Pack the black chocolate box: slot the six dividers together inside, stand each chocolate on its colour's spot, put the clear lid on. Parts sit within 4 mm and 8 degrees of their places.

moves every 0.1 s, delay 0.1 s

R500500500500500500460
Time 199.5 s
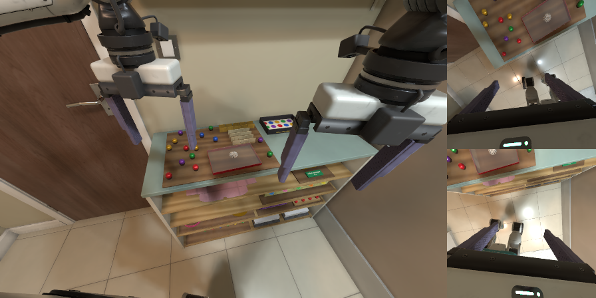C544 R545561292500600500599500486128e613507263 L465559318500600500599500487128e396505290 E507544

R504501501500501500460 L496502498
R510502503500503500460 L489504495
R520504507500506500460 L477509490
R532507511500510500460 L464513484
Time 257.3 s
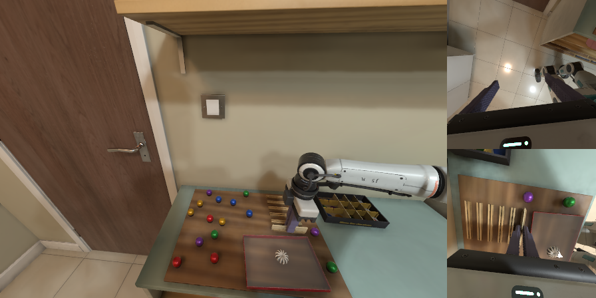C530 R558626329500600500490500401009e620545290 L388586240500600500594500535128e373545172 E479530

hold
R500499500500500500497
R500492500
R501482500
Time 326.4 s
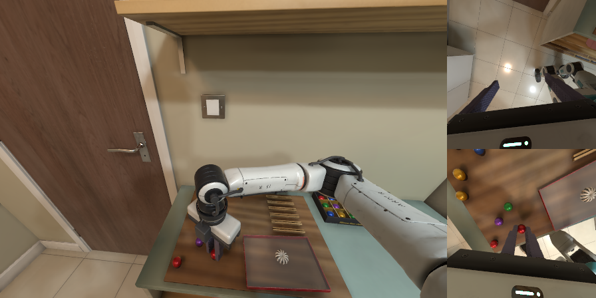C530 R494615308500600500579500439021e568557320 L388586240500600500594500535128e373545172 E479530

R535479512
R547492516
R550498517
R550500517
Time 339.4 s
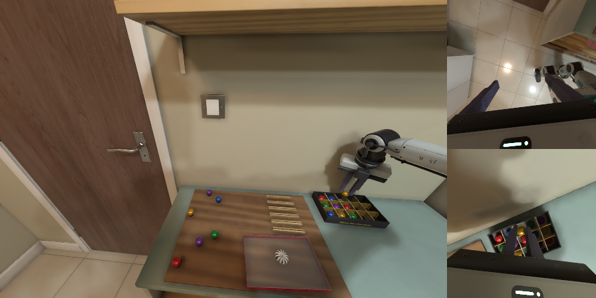C530 R627617362514597519579500439021e628542275 L388586240500600500594500535128e373546172 E479530

hold
R500500500
hold
R500503500
R500508500
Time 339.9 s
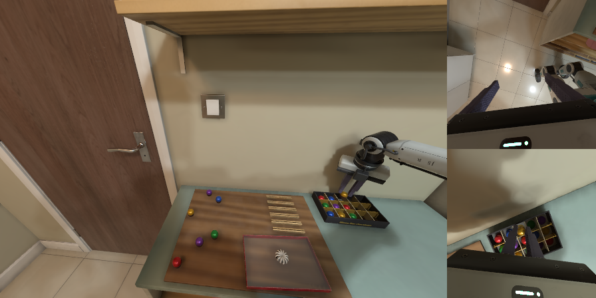C530 R627617362515597519579500439021e628542275 L388586240500600500594500535128e373546172 E479530

R500512500
R500513501
R500510500
hold
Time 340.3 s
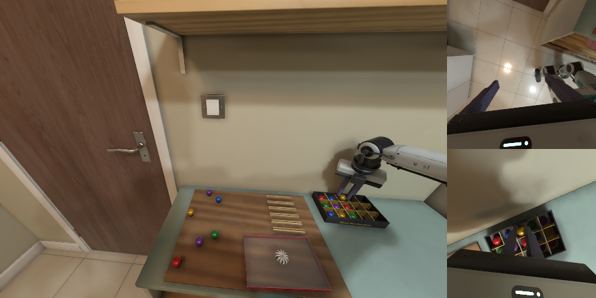C530 R627622362515597519579500439021e628543276 L388586240500600500594500535128e373545172 E479530

hold
hold
R500500500500500500509
hold
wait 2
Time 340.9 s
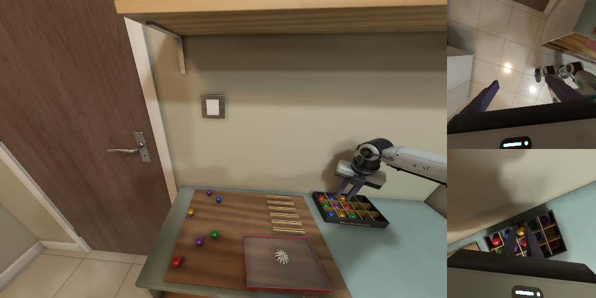C530 R627623362515597519579500439027e628543276 L388586240500600500594500535128e373545172 E479530

hold
hold
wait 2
R500492501
R498484501
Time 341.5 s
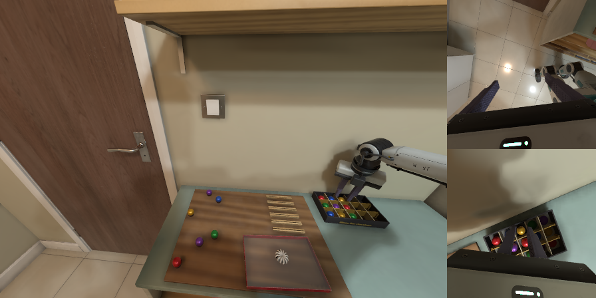C530 R627621362515597519579500439030e628543276 L388586240500600500594500535128e373545172 E479530

R487476501
R474473502
R461482503499500501500
R452495503
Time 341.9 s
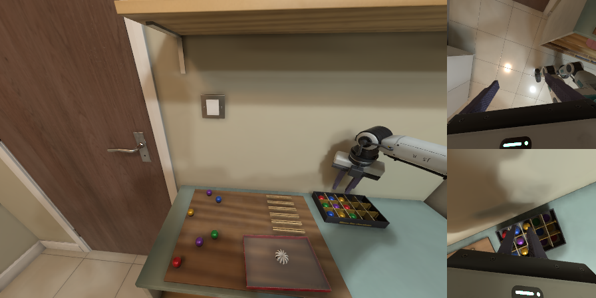C530 R617612363514597519579500439030e627543278 L388586240500600500594500535128e373545172 E479530

R448500504
R447500504499500501500e487505524
R448500504e484504526
R448500504499500501500
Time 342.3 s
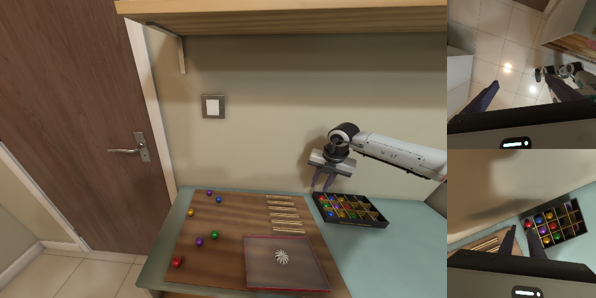C530 R594612365514597518579500439030e622545288 L388586240500600500594500535128e373545172 E479530

R448501504499500501500
R448500504499500501500
R448500504499500501500
R448500504499499501500
